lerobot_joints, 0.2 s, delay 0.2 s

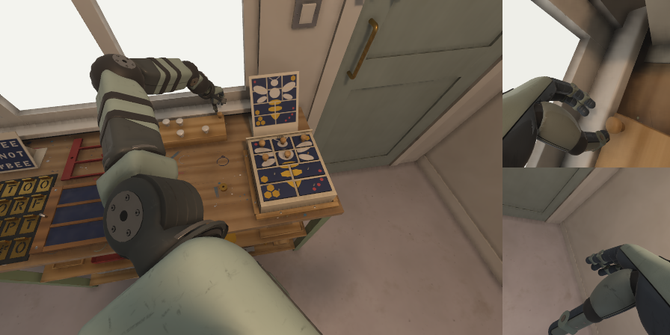R joints 153 -12 -60 123 -57 -9 -17, 429 -356 359, 0 0 -100, 100 0 0, 81, tips 13 -10 103, 18 89 104, 3 90 105, -11 90 102. L joints 120 75 23 71 24 1 -58, 462 634 103, -2 1 -100, -86 -50 1, 31, tips 13 -17 104, 20 -61 105, 5 -61 105, -9 -34 55. Torso joints 798. Base. Head 47 58. Camera 101 52 716, 36 38 -85, 73 -69 0
{"right_j1.pos": 152.6, "right_j2.pos": -12.1, "right_j3.pos": -60.5, "right_j4.pos": 123.5, "right_j5.pos": -57.1, "right_j6.pos": -8.7, "right_j7.pos": -17.3, "right_grip.pos": 100, "right_thumb_x.pos": 12.5, "right_thumb_y.pos": -10.3, "right_thumb_z.pos": 103.3, "right_index_x.pos": 17.8, "right_index_y.pos": 89.0, "right_index_z.pos": 104.3, "right_middle_x.pos": 3.3, "right_middle_y.pos": 89.6, "right_middle_z.pos": 105.3, "right_ring_x.pos": -10.6, "right_ring_y.pos": 89.9, "right_ring_z.pos": 102.2, "left_j1.pos": 120.1, "left_j2.pos": 75.1, "left_j3.pos": 22.6, "left_j4.pos": 71.1, "left_j5.pos": 24.2, "left_j6.pos": 0.9, "left_j7.pos": -57.9, "left_grip.pos": 39, "left_thumb_x.pos": 12.5, "left_thumb_y.pos": -17.2, "left_thumb_z.pos": 104.2, "left_index_x.pos": 19.6, "left_index_y.pos": -61.3, "left_index_z.pos": 104.9, "left_middle_x.pos": 4.8, "left_middle_y.pos": -60.8, "left_middle_z.pos": 104.9, "left_ring_x.pos": -8.5, "left_ring_y.pos": -33.9, "left_ring_z.pos": 55.1, "t1.pos": 798.2, "forward.pos": 0.0, "left.pos": 0.0, "turn_left.pos": 0.0, "pan.pos": 46.7, "tilt.pos": 58.4}

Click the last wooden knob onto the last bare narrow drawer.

{"right_j1.pos": 152.6, "right_j2.pos": -12.1, "right_j3.pos": -60.5, "right_j4.pos": 123.5, "right_j5.pos": -57.0, "right_j6.pos": -8.7, "right_j7.pos": -17.3, "right_grip.pos": 100, "right_thumb_x.pos": 12.5, "right_thumb_y.pos": -10.3, "right_thumb_z.pos": 103.3, "right_index_x.pos": 17.8, "right_index_y.pos": 89.0, "right_index_z.pos": 104.3, "right_middle_x.pos": 3.3, "right_middle_y.pos": 89.6, "right_middle_z.pos": 105.3, "right_ring_x.pos": -10.6, "right_ring_y.pos": 89.9, "right_ring_z.pos": 102.2, "left_j1.pos": 120.4, "left_j2.pos": 75.5, "left_j3.pos": 22.5, "left_j4.pos": 71.5, "left_j5.pos": 24.3, "left_j6.pos": 1.3, "left_j7.pos": -58.2, "left_grip.pos": 39, "left_thumb_x.pos": 12.7, "left_thumb_y.pos": -16.8, "left_thumb_z.pos": 104.2, "left_index_x.pos": 19.7, "left_index_y.pos": -61.1, "left_index_z.pos": 105.0, "left_middle_x.pos": 4.7, "left_middle_y.pos": -60.8, "left_middle_z.pos": 104.9, "left_ring_x.pos": -8.5, "left_ring_y.pos": -33.8, "left_ring_z.pos": 55.2, "t1.pos": 798.2, "forward.pos": 0.0, "left.pos": 0.1, "turn_left.pos": 0.0, "pan.pos": 46.7, "tilt.pos": 58.3}
